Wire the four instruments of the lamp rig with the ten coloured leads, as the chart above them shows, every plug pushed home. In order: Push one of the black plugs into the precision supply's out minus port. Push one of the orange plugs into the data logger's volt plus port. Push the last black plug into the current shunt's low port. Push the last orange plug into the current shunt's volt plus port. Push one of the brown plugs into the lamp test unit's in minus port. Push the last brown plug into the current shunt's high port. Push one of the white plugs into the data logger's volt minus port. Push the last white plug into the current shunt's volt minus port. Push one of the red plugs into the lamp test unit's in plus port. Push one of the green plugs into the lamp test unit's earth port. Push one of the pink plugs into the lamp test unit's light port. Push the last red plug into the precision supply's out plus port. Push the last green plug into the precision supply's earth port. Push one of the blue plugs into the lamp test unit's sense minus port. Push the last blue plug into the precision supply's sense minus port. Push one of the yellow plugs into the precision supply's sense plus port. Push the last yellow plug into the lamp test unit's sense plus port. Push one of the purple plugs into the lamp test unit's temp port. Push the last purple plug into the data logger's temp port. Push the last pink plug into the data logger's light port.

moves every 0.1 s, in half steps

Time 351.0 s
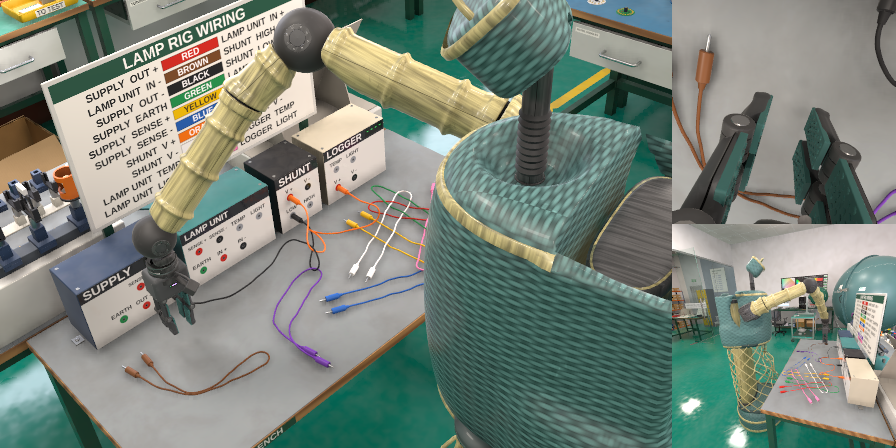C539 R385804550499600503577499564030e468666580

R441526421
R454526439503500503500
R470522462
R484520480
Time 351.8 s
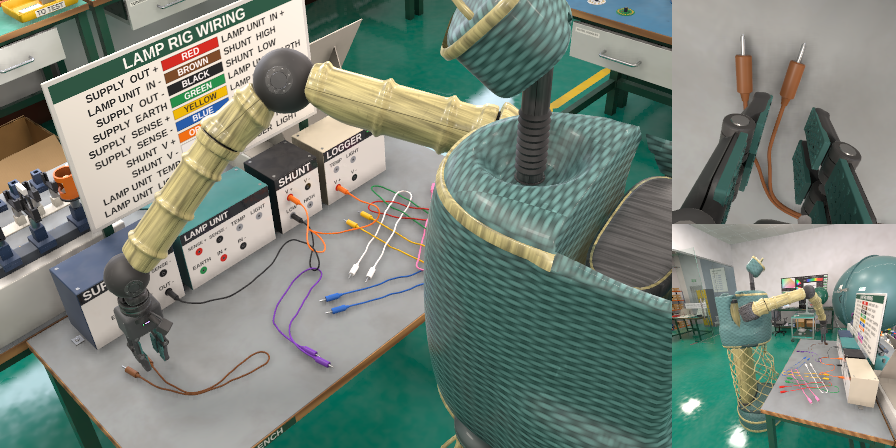C539 R374811535497600504577500563030e460676567

hold
hold
R501500501
R500500503
hold
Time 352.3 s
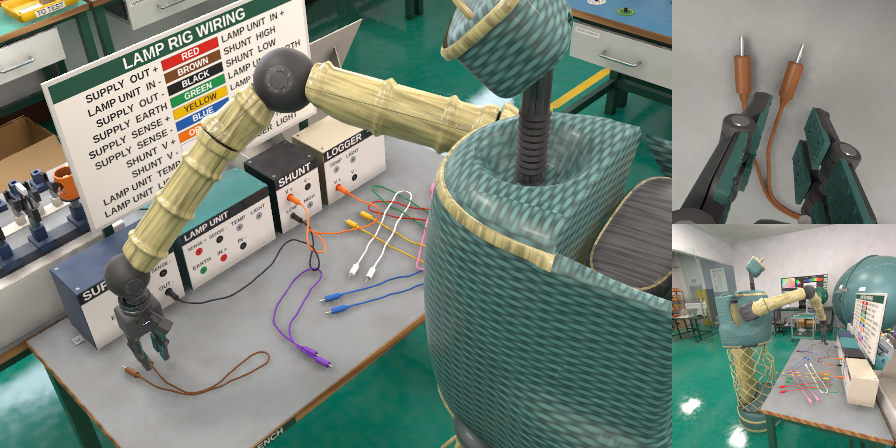C539 R374812535497600504577500563030e460676567

R500500500
hold
hold
R496516498500502500494e496520504
R493532498499504501500e494536511
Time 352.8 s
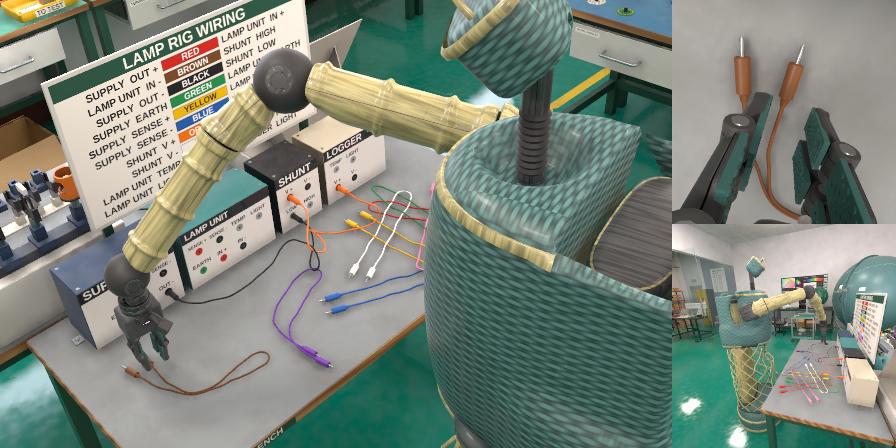C539 R373813535497600504578500563026e460678567

R496540498e495544518
R497532500e495536513
R500522500e497522506
R500512500e499510501
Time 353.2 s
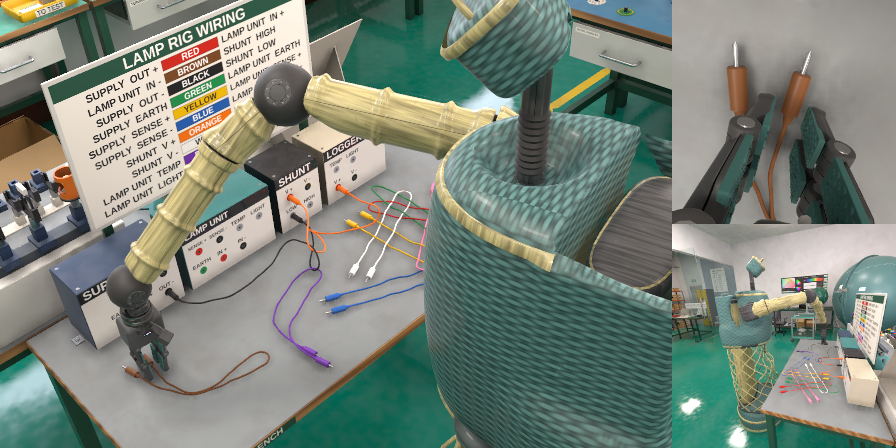C539 R373820535496600504579501562024e459685570

hold
hold
R500500500500500500476
hold
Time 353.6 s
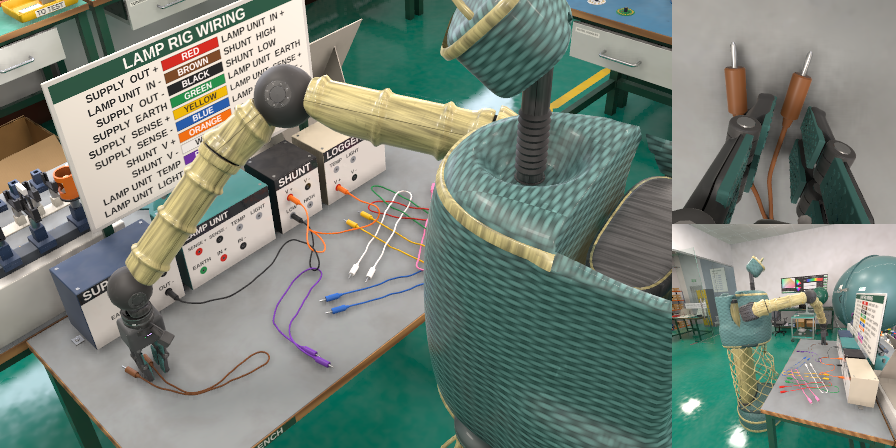C539 R373820535496600504579501562024e459686570

hold
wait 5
R501500499
hold
hold
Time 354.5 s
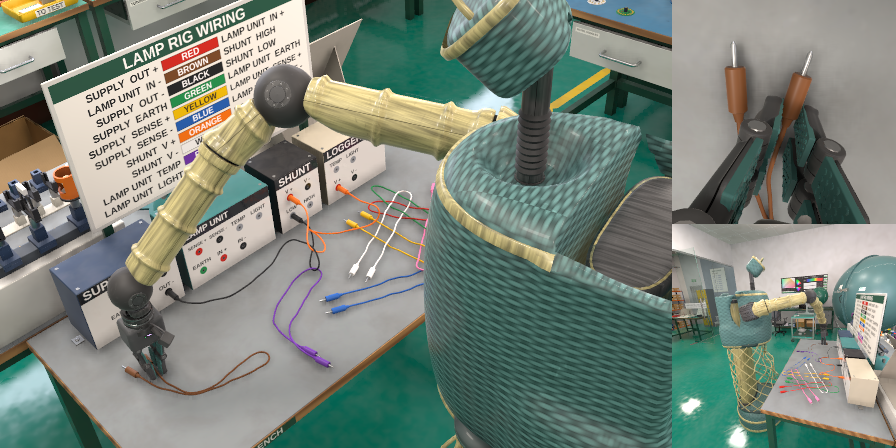C539 R373820535496600504579501562013e459686570

hold
R503480500
R508458506
R522442524
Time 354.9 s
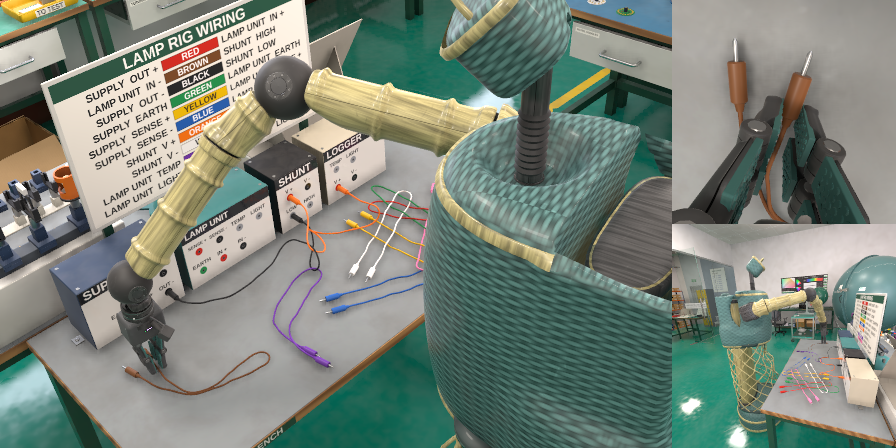C539 R374815536496600504578501562013e460682570

R538440544e532438544
R557456565500498500500e540440561
R573476579500496497500e545446567
R580490587500496497500e545456567
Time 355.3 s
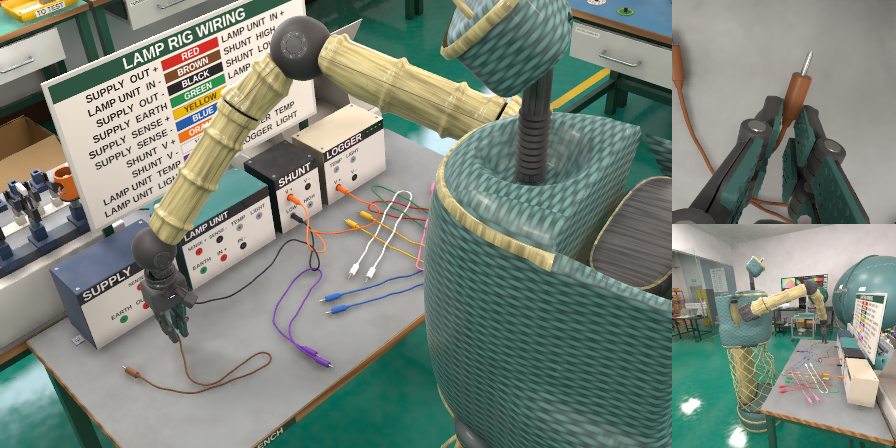C539 R387807550496600504577501563013e468668581

R580496587e548462567
R580500587500498500500e548466564
R580504590500496497500e548472561
R578504588500496497500e550474560
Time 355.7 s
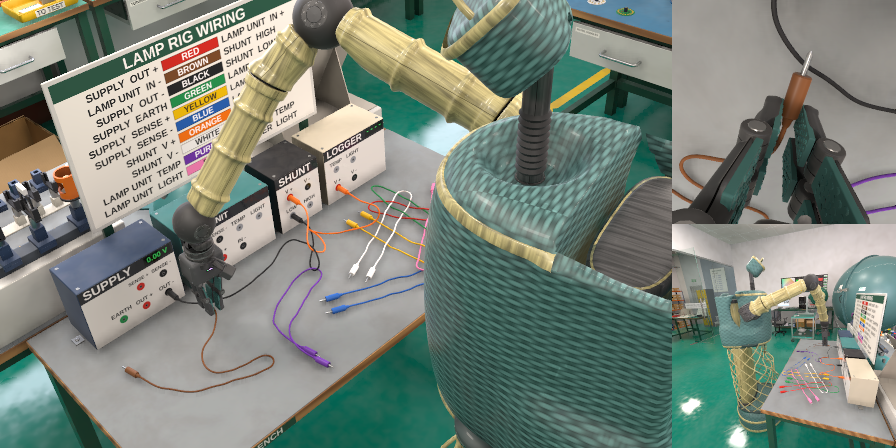C539 R404807569496600504576500565013e478660595

R578506588e553478560
R578506588501498499500e553480557
R578504588501496499500e556482558
R576506585e556484555
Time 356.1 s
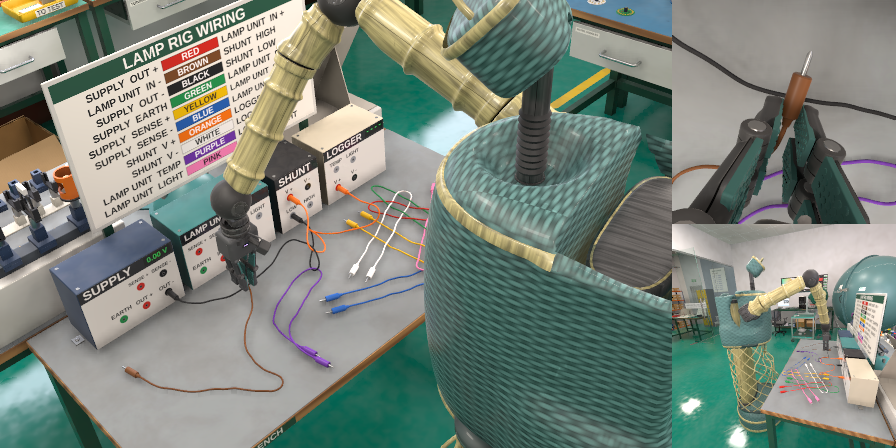C539 R421808588496600504574500567013e490656608

R570508582500498500500e553490552
R554510573e545498546
R534512561501498499500e532508538
R515514543e517514525
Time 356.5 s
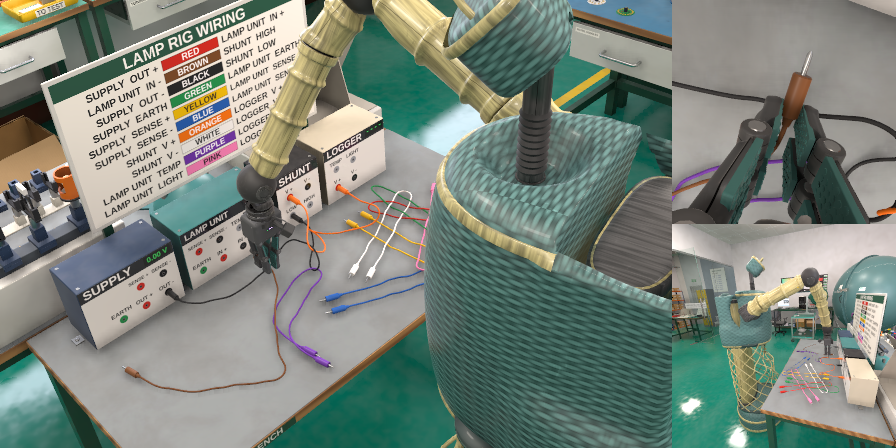C539 R431811603496600504573500568013e500655619

R502512526e505512512
R497506511e500506503
Re499504501
hold
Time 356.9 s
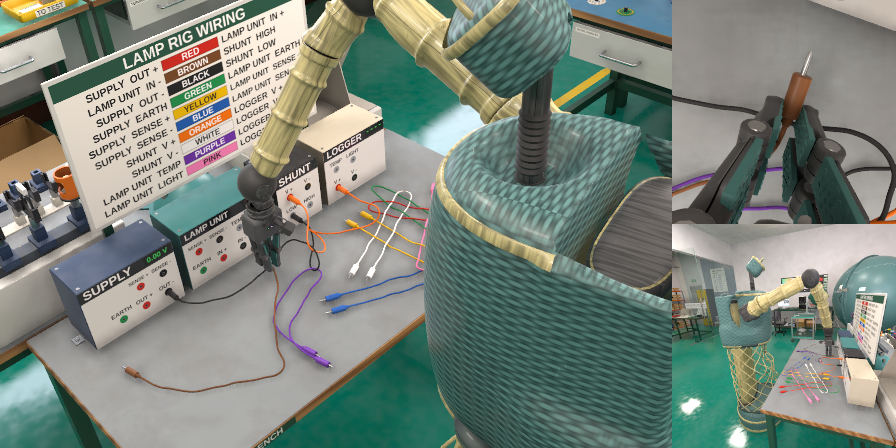C539 R431812605496600504573500568013e501657620

R500500500
R499500501
R487500512
R476500524500498500500
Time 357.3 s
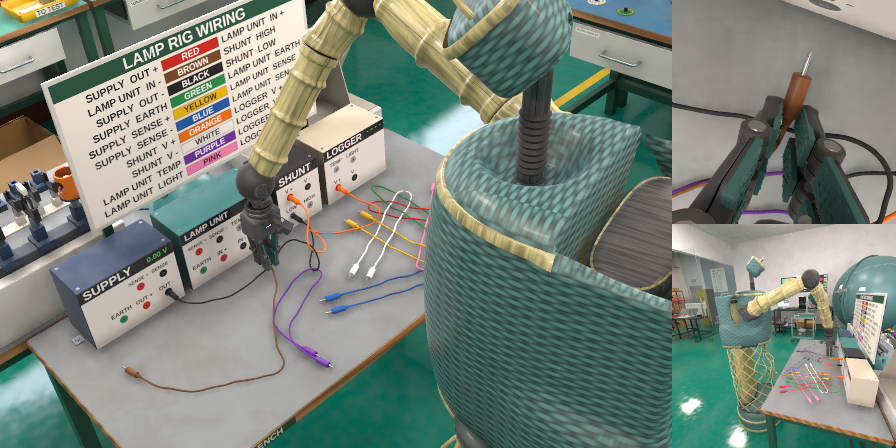C539 R429812607496600504573500568013e501658621

R475500526
R481500520
R485498516
R487498515
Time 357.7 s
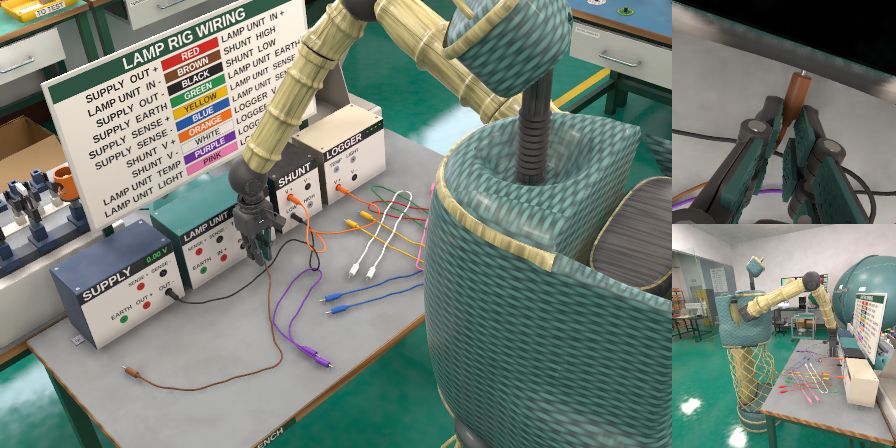C539 R425812612496600504573500569013e501661623

R485500516
R484500518
R485500516
R485500514
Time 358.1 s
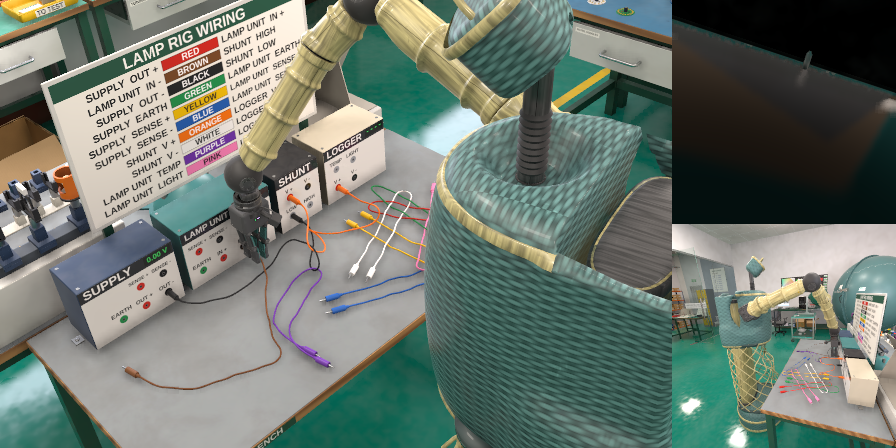C539 R423812614497600504572500569013e502663624

R487500512
R493500507
R496498504
R497498503
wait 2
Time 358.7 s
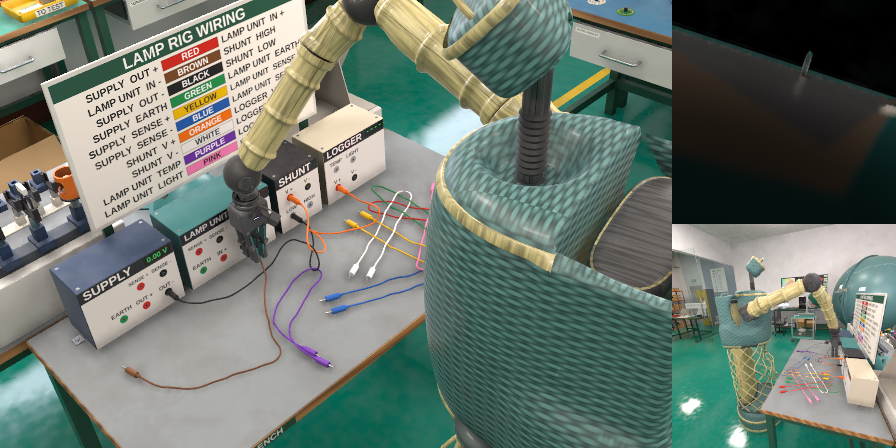C539 R422812615497600504573500569013e501664624

R500498500
R501498499
hold
hold
R501498499500500500511
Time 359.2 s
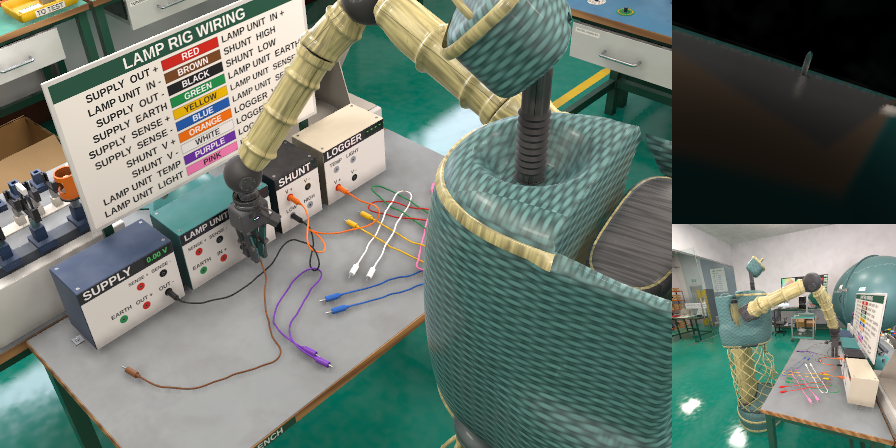C539 R422812615496600504573500569013e501663624

hold
hold
hold
hold
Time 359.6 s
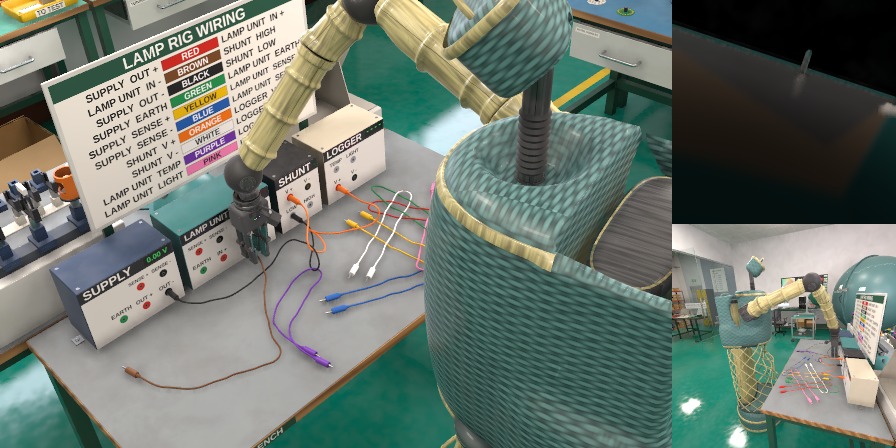C539 R423812614496600504573500569024e501663624

hold
R498480491e507490502
R491462478
R475458455500498500500
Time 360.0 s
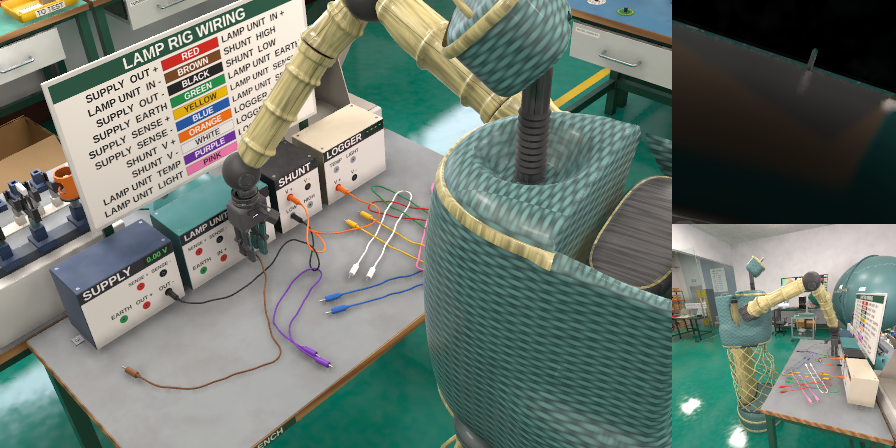C539 R422808612496600504572500569024e502661624

R458470430500494500506e470486465
R441484410500494500500e451500453
R435498400500494500500e440510444
R434504395500492500500e436516439
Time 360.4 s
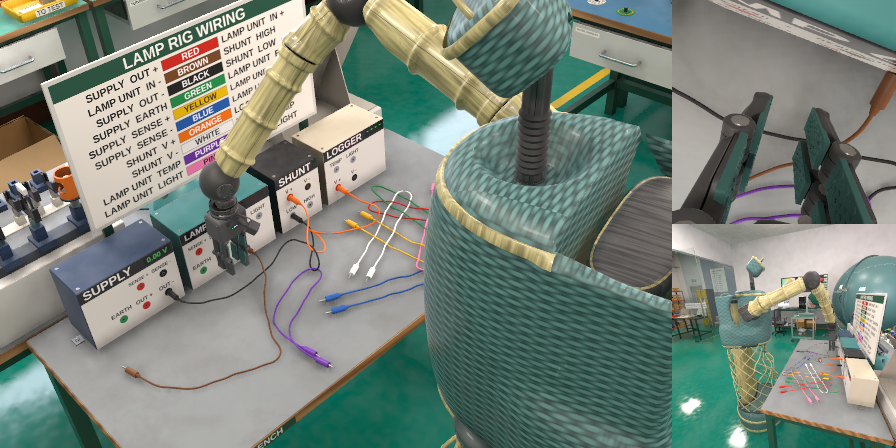C539 R411804595496600504569500572030e493660614

R434506395500492500500e436520436
R432506394500492500500e439522437
R434506395500492500500e442526437
R432504394499492501500e445528434
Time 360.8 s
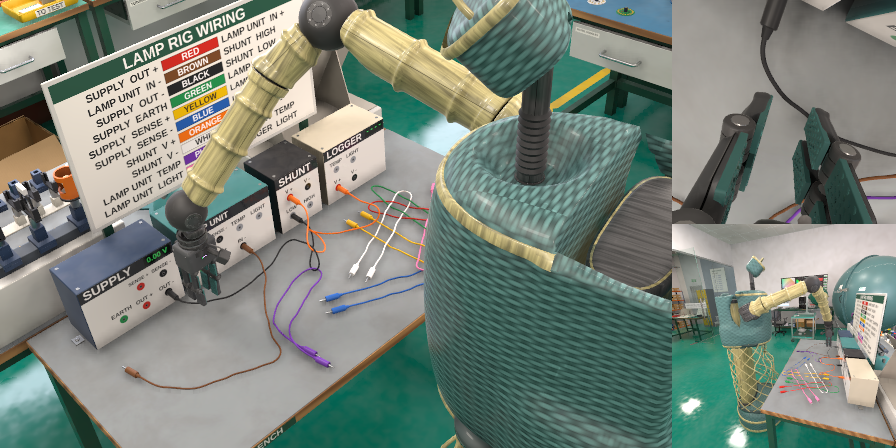C539 R396805572497600504565499576030e479665600

R432506394499492501500e446530430
R434506395500492503500e448532428
R434506395501494501500e452536430
R435506397500494500500e455542430
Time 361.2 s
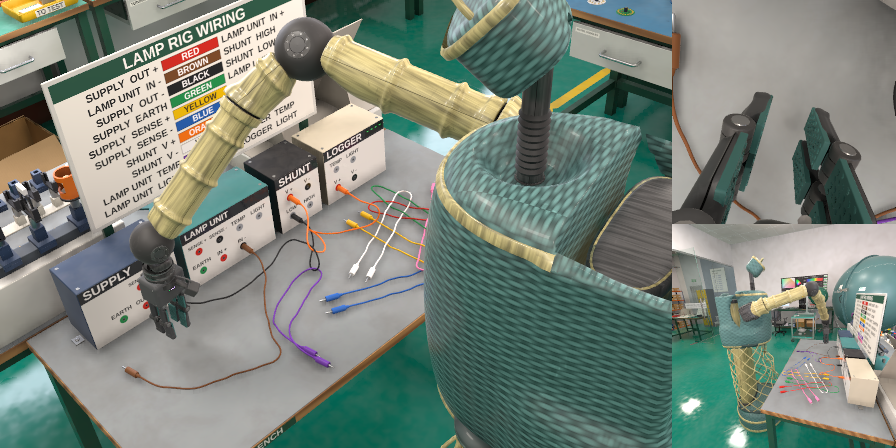C539 R382807549496600504561499579030e468672585

R438508403499494501500e459542432
R448512420500494503500e466538439
R460516436e474536451
R475518461e482530468
